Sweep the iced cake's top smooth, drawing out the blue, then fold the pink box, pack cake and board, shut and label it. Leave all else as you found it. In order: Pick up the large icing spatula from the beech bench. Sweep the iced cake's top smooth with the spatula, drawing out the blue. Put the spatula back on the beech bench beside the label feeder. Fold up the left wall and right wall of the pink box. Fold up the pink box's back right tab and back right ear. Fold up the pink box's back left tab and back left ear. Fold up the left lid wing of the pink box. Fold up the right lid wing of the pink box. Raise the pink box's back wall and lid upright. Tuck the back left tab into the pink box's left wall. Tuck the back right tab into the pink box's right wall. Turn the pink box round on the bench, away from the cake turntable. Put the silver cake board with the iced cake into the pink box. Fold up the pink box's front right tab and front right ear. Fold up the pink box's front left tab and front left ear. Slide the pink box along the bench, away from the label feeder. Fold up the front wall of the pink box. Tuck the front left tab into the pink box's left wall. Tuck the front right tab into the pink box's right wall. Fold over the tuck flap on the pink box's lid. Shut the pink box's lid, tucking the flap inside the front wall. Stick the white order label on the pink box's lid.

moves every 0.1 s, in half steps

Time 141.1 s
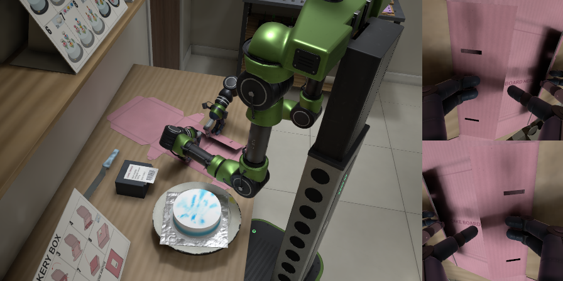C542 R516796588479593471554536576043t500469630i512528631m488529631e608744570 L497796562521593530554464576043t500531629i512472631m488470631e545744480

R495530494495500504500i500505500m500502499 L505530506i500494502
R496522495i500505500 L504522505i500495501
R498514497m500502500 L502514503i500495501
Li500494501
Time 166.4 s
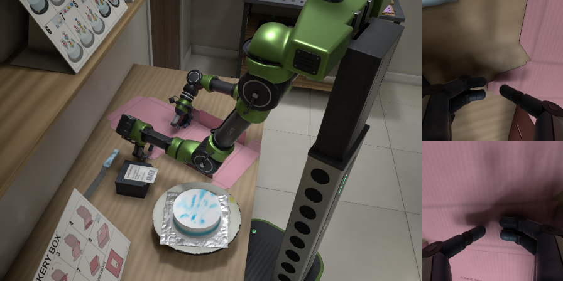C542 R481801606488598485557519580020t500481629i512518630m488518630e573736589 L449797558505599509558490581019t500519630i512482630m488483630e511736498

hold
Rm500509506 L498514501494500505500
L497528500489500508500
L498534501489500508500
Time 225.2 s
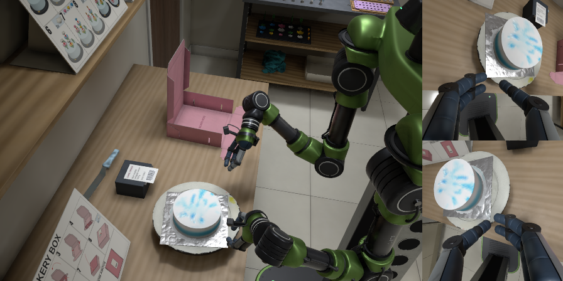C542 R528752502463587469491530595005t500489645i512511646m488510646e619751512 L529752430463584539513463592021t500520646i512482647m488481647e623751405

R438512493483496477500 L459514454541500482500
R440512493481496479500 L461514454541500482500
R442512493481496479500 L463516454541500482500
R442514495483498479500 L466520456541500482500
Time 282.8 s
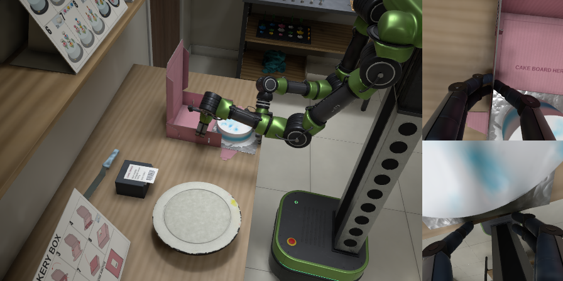C542 R573797594515599496540498592066t500458646i512540647m488540647e656751628 L504785582479598505524500597000t500507644i512494646m488494646e594739537

R485500506
R489500505
hold
Rt500500499i500501499 Lt500482490i500519490
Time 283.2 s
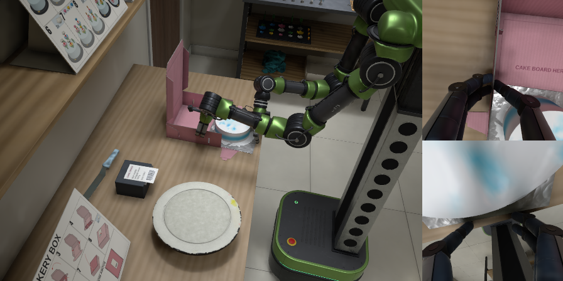C542 R571797595515599496539498592066t500458646i512541647m488540647e654750628 L504785582479598505524500597000t500507644i512494646m488494646e594739537

hold
hold
R497498503
R493498504
R483498506
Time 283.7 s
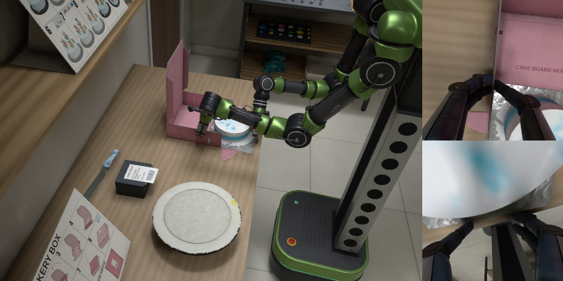C542 R570797596515599496539498592066t500458645i512541646m488540647e654750628 L504785582479598505524500597000t500507644i512494646m488494646e594739537

R476500510t500500501
R466500513500498500500i500500501
R460500514
R453498516
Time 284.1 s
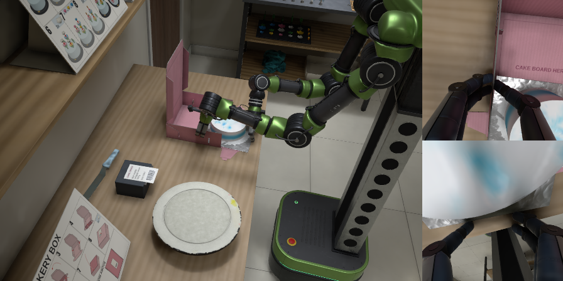C542 R565797597516599496539498592065t500459646i512542647m488540647e649750628 L504785582479598505524500597000t500507644i512494646m488494646e594739537

R449498517501498502500
R447500520i500499500
R451500517i500499500
R458500515500498500500
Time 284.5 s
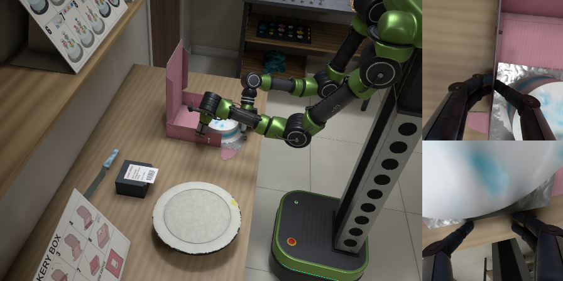C542 R557797600515599496538498593065t500458646i512542647m488540647e642748628 L504785582479598505524500597000t500507644i512494646m488494646e594739537

R464500513i500499500
R471500509501498502500
R481500507i500498500
R488500503
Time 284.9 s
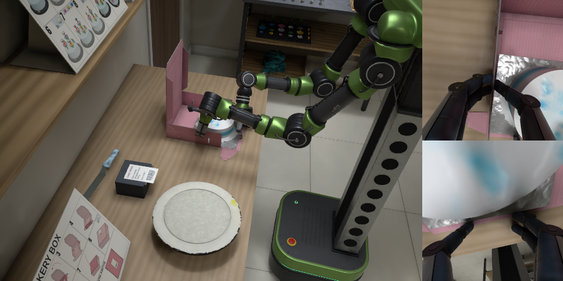C542 R553797602515599496537498593066t500458646i512542647m488540647e637747628 L504785582479598505524500597000t500507644i512494646m488494646e594739537

hold
R498500501t500499499
Ri500498499
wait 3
R496498501
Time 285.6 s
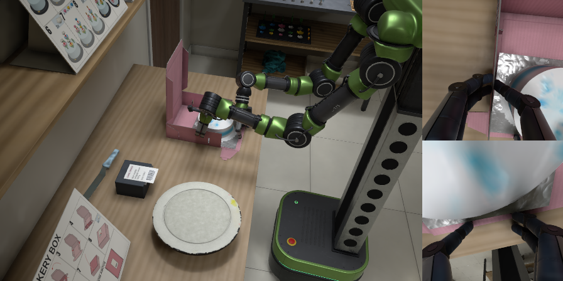C542 R552797602515599496537498593066t500458645i512541646m488540647e636746628 L504785582479598505524500597000t500507644i512494646m488494646e594739537

R492498502
R483498506500498500500t500500501
R475498508i500499501
R466498511500498500500
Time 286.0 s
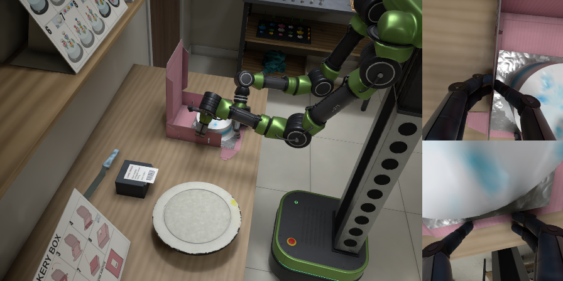C542 R550797603515599496536498593066t500458645i512541646m488540647e634746628 L504785582479598505524500597000t500507644i512494646m488494646e594739537

R460500514500496500500
R455500516
R451500519501496502500i500499500
R451500517
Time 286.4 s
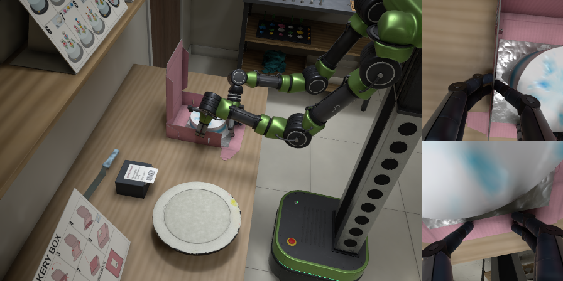C542 R543797605516599497535498594066t500458646i512541647m488540647e627743628 L504785582479598505524500597000t500507644i512494646m488494646e594739537

R453500516501498502500
R456500515500498500500
R462500514
R471500509
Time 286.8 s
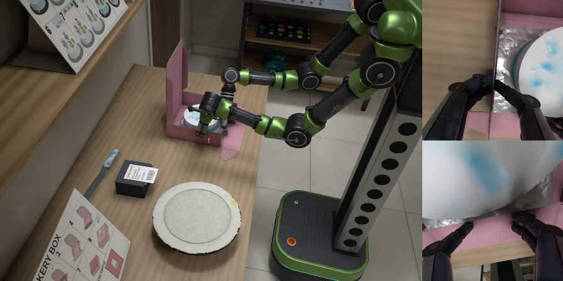C542 R536797607516599497533498594066t500458646i512540647m488540647e619739629 L504785582479598505524500597000t500507644i512494646m488494646e594739537

R483500505
R496496501
R508494498i500500499
R510494497t500500499
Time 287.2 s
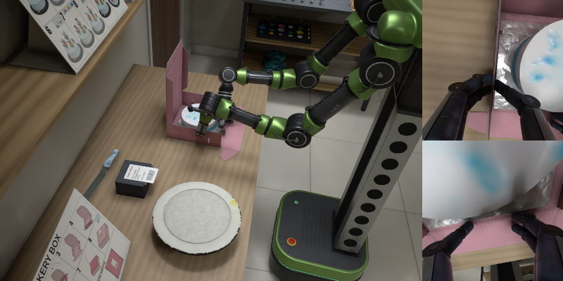C542 R534796608515599497533498594065t500458646i512540647m488540647e618738629 L504785582479598505524500597000t500507644i512494646m488494646e594739537

hold
hold
Ri500501500
Rt500500501i500501501
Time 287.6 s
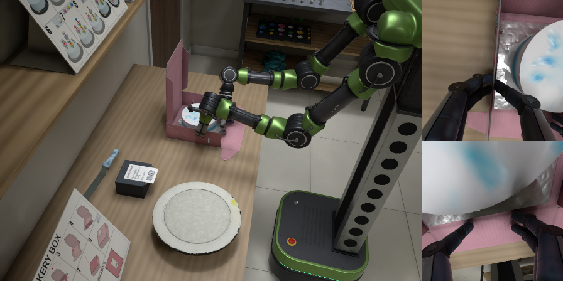C542 R535796608515599497533498594066t500458645i512541646m488540647e619738629 L504785582479598505524500597000t500507644i512494646m488494646e594739537

hold
hold
hold
hold
R534468497501498502500t500497500i500503500m500504500 L504506501t500486493i500516492m500511495
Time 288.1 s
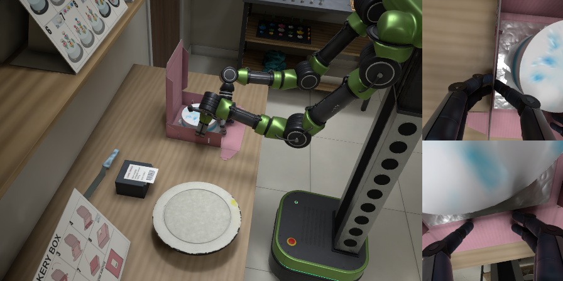C542 R535796608515599497533498594066t500458646i512541647m488540647e619738629 L504785582479598505524500597000t500507644i512494646m488494646e594739537

R565438502501498504500t500488500i500512500m500513500 L504502501t500494497i500506497m500504498
R580426531500496506500t500487500i500513500m500513500 Lt500501500i500499500m500499500
R578434569496494509500 Lt500502500i500498500m500498500
R566448603497492511500m500505499 Lt500503500i500497500m500497500
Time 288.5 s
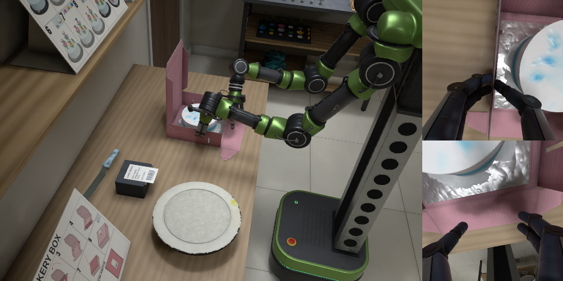C542 R545786612511599497531499595089t500446646i512553647m488552647e630744630 L504785582480598505524500597000t500509645i512492646m488492646e594739537

R556460622497492511500 L504496501t500500499i500500499m500500499
R544466631497492513500 L504462501t500504500i500495500m500496500
R535470636497492513500 L513428501t500513501i500487500m500487501
R523472637497490513500 L539420508503500495500t500522501i500478500m500478501
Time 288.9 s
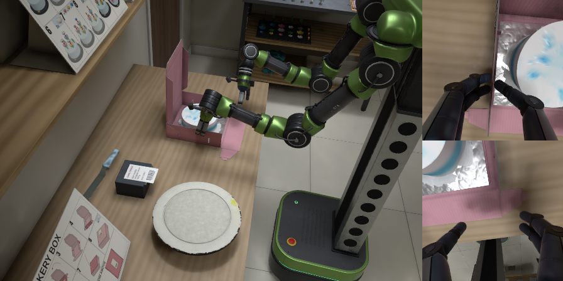C542 R553780633504600495527504596092t500445646i512554647m488554646e638747636 L505781582480598505524500597009t500513644i512487646m488488646e594739537

R515476630497490511500 L573438518507500488500t500526501i500474500m500478501
R508482593498494509500 L598466526510500483500t500529500i500471500m500474500
R505492550 L607482530513500478500t500520500m500479500
R503496518 L611494531514502476500
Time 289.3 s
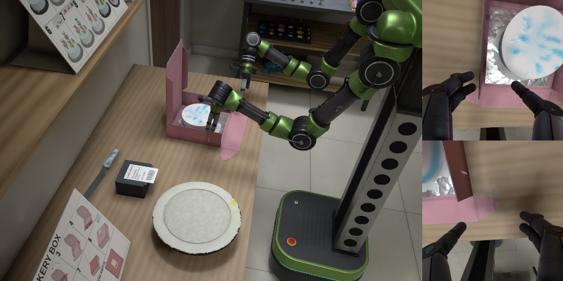C542 R554777650498600493523507597093t500445646i512554647m488554646e637746641 L519773586487599510524493597069t500545646i512457647m488460647e601742536

L611500531514502476500i500495500
L610514534514502476500
L600524536513500478500
L571522527510500483500m500499500
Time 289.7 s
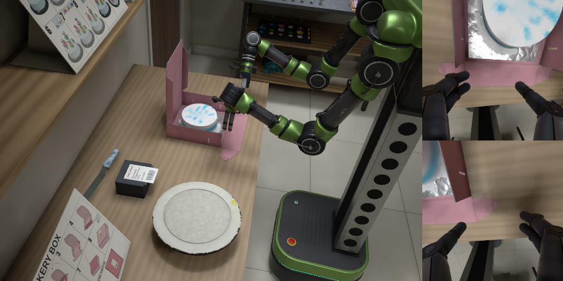C542 R554777650498600494523507597093t500445646i512554647m488554646e637746641 L537774592501598518523483596079t500548645i512452647m488453647e610746534

hold
hold
hold
hold
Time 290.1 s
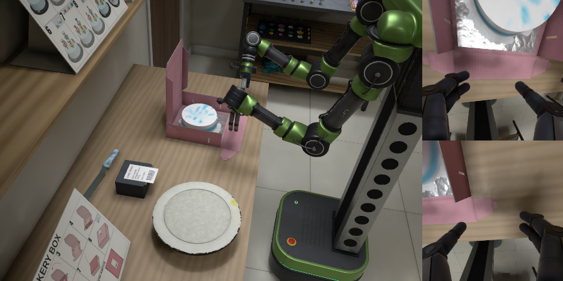C542 R554777650498600494523507597093t500445646i512554647m488554646e637746641 L542776594505598520522479595079t500548645i512452647m488453647e613747534

hold
Lt500502500i500499500m500498500
Lt500508501i500492501m500492501
Lt500517502i500488502m500487502
Lt500523500i500478500m500478500
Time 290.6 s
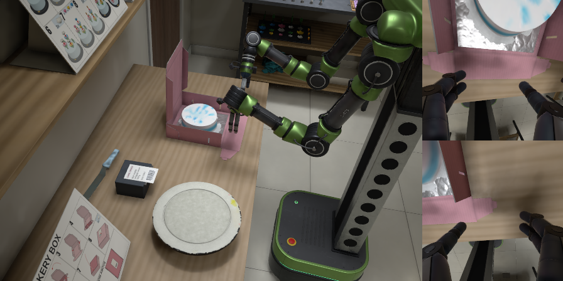C542 R554777650498600494523507597093t500445646i512554647m488554646e637746641 L542776594505598520522479595100t500560647i512443648m488443648e613747534

Lt500517500i500484500m500484500
Lt500511498i500487498m500487498
Li500493499m500493499
Lm500496499
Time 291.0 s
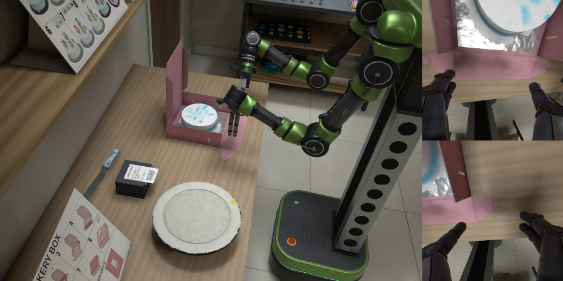C542 R554777650498600494523507597093t500445646i512554647m488554646e637746641 L542776594505598520522479595126t500574645i512426647m488426647e613747534

Lt500501500
Rt500499500i500501500m500501501
Rt500494500i500506500m500506501
Rt500487501i500511501m500510502
Rt500486500i500515500m500512500
Rt500486499i500510500m500513499
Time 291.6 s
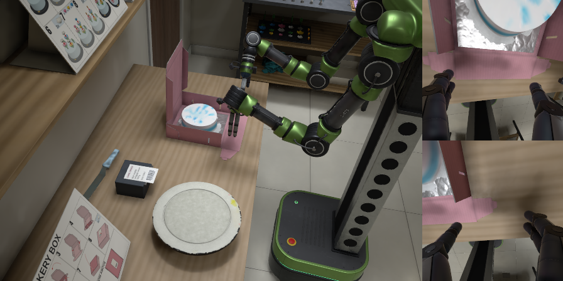C542 R554777650498600494523507597114t500434647i512565648m488564648e637746641 L542776594505598520522479595126t500575646i512426647m488426647e613747534

Ri500509499m500510499
hold
hold
hold
R502502499t500509500i500491500m500491500 L502502499t500492500i500509500m500508500
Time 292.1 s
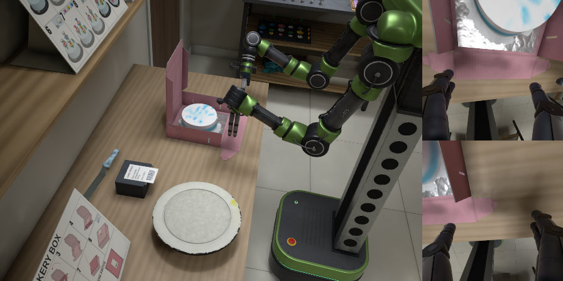C542 R554777650498600494523507597126t500425645i512574647m488574647e637746641 L542776594505598520522479595126t500575646i512426647m488426647e613747534

R502506499t500513500i500488500m500488500 L502506499t500488500i500512500m500512500
R502508499t500512500i500489500 L502510499t500489500i500511500m500511500
R502510499t500511499i500489499m500490499 L502510499t500490499i500510499m500510499
R501510498t500512500i500489500m500490500 L502510499t500489500i500511500m500511500
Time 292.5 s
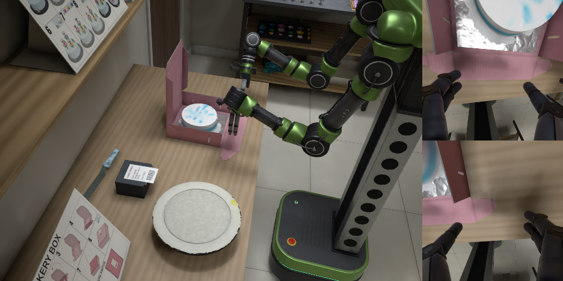C542 R554778650498600494523507597105t500439646i512560647m488561647e637746641 L542778594505598520522479595106t500562646i512439647m488439647e613747534

R501510498t500512500i500489500m500489500 L501510498t500489500i500511500m500511500
R501508498t500512500i500488500m500489500 L501510498t500488500i500512500m500512500
R502508499t500512495i500488497m500489499 L501510498t500489499i500511498m500511498
R502508499t500512491i500488493m500489495 L502508499t500489495i500511494m500511494
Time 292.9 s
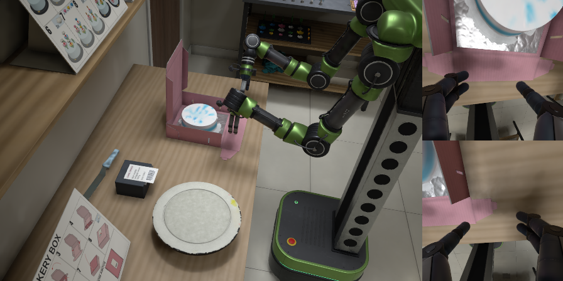C542 R554780650498600494523507597076t500454645i512546646m488548647e638746641 L541779594505598520522479595079t500549646i512453647m488453646e613747534

R502510499t500513485i500487487m500488490 L502508499t500488489i500512488m500512488
R502510499t500512488i500488487m500487485 L502508499t500487485i500513486m500513486
R502510499t500511492i500490490m500489488 L502510499t500489488i500511489m500511489
R502510499t500511497i500490495m500490493 L502510499t500489493i500510494m500511494
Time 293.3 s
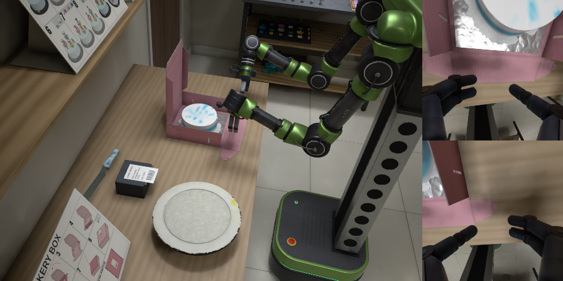C542 R554782650498600494523507597045t500469631i512530632m488532633e638746641 L541781594505598520522479595047t500533632i512469633m488469633e613747534

R502510499t500510499i500491499m500490498 L502510499t500490497i500510498m500510498
R502510499t500505500i500493500m500488500 L502510499t500489499i500511499m500511499
R502508499t500505500i500495500m500495500 L502510499t500497499i500502499m500502499
R502508499500498500500t500504500i500495500m500494500 L502510499t500493497i500505498m500505498
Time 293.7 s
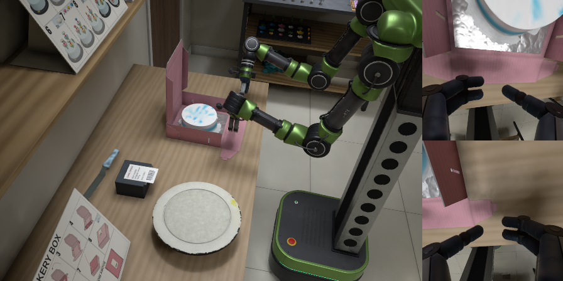C542 R554784650498600494523507597027t500477630i512522631m488521631e638746641 L542783594505598520522479595026t500522629i512479630m488479630e614747533

R501508498t500505498i500497498m500498498 L502508499t500499500i500501500m500501500
R501510498t500502500i500497500m500497500 L501508498t500494498i500505499m500505499
R501510498t500504498i500497499m500497499 L501508498t500499502i500502501m500501501
R502510499t500500501i500499501m500499501 L499510498t500497500i500502500m500502500
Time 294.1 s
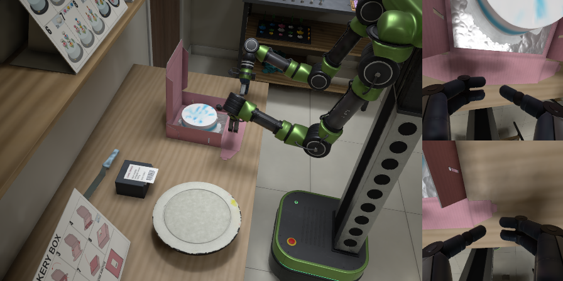C542 R554785650498600493522507597019t500482629i512518630m488518631e638746641 L542785594505598520522479595019t500518628i512482629m488482629e614747533

R502510499 L500510500t500493497i500506498m500506498
R502510499t500498501m500501500 L500510500t500501501i500500501m500500501
R502508499 L502510499
R502508499 L502508499
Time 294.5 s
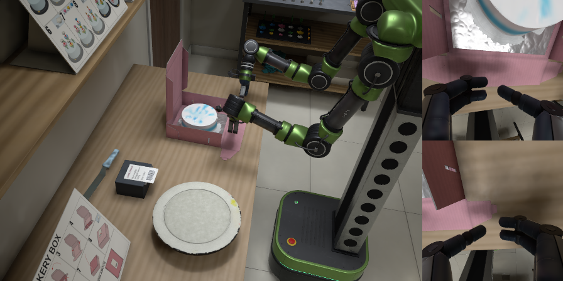C542 R554787650498600493522507597020t500481630i512518631m488518631e639747641 L541787594505598520522479595017t500517628i512484630m488483630e614747533

R502508499 L502508499t500502501
R502510499 L502508499
R502510499 L502510499
R502510499 L502510499
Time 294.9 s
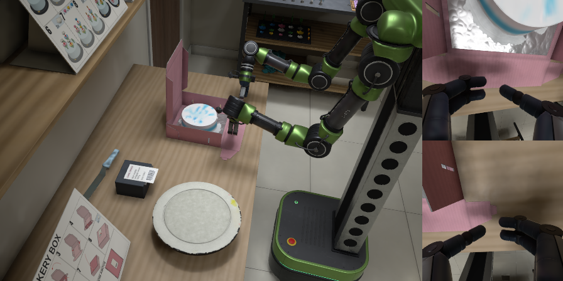C542 R554789650498600493522507597020t500481630i512518631m488518631e639747641 L541788594505598520522479595020t500519629i512482631m488482631e614748533

R502508499 L502510499
R501508498 L502510499
R501508498498500501500 L502510499
R501510498 L501508498
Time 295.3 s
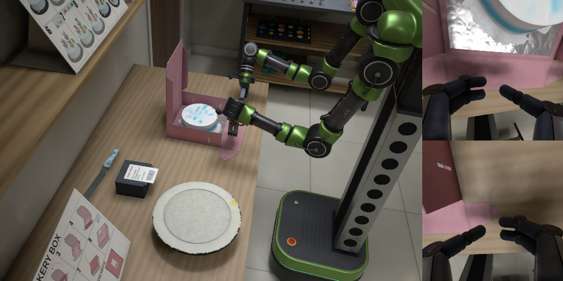C542 R554791650498600493522507597020t500481630i512518631m488518631e639747640 L541790594505598520522479595020t500519629i512482631m488482631e615748533

R502514499500500500500 L499512498
R502534501504500499500 L499534498
R502552501508500498500 L502558499
R502546499 L502568499
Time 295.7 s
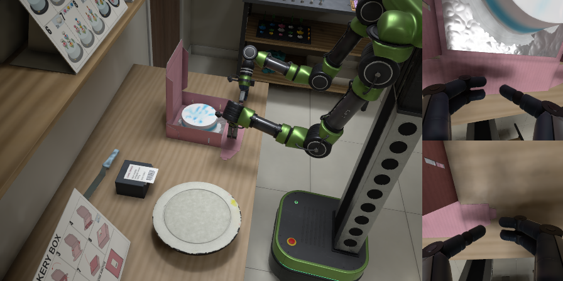C542 R554796651499600494522506597020t500481630i512518631m488518631e639747640 L541795594505598520522479595020t500519629i512482631m488482631e615748533

R502526499 L502560499
L502538499501500502500
hold
hold
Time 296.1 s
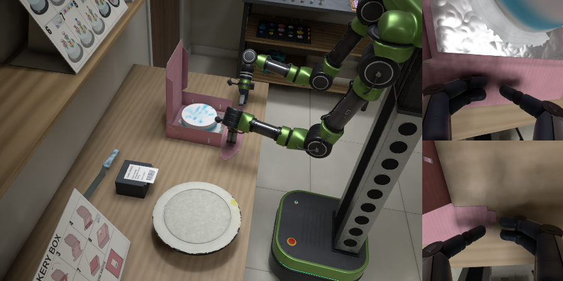C542 R555799650499600496522504597020t500481630i512518631m488518631e640747640 L541801594504598520522480595018t500519629i512484629m488484629e615748533

L504516499i500497502
R498500501 Lm500497503
Li500496503
Lm500497504
Li500495504m500496504
R500504500 Lm500496505
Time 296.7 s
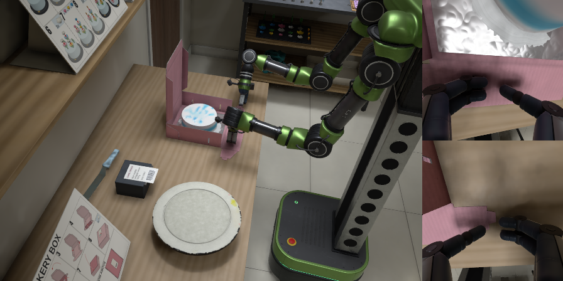C542 R554799651499600496522504597020t500481630i512518631m488518631e639747640 L541801594504598519522481596018t500519629i512484629m488484629e615748533

R500512500 Li500495505m500495505
R500516500 Li500494505
R500518500 Lm500495505
R499514496 Li500493505m500494505
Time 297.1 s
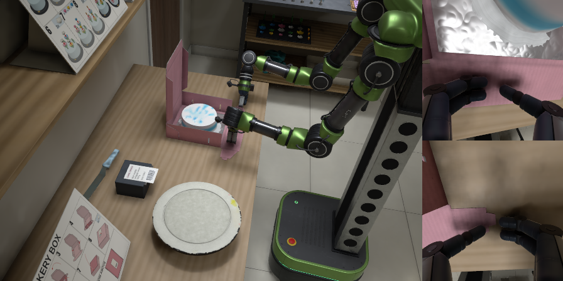C542 R554801651499600496522504597020t500481630i512518631m488518631e639747640 L541801594504598519522480596018t500519629i512484629m488484629e615748533

R497508490 Lm500494506
R496506486
R496506485 Li500492505m500493506
R496504485t500497502
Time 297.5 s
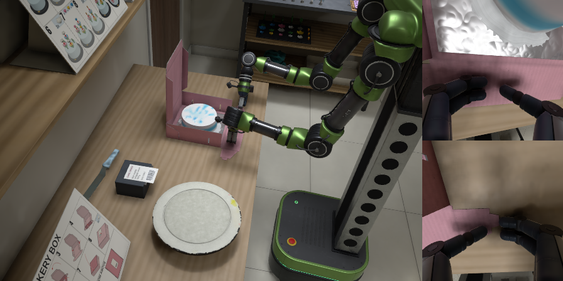C542 R554802649499600496522504597017t500484628i512518631m488518631e639747640 L541801594504598519522480596018t500519629i512484630m488484630e614748533

R498504486t500496503 Li500492505
R499504488 Li500491505m500493506
R499504490504500499500t500495503 Lm500492506
R500504492510500497500t500495503i500496499
